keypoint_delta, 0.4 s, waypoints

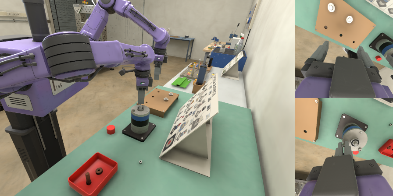R -8 344 632, 0 100 0, 9 0 -100, 9. L 80 291 866, 0 100 0, -17 0 -98, 94. Base. Camera 488, 3 46 89, 100 -7 0

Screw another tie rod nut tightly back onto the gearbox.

R500509499501500491499500509 L500500500 B500500500
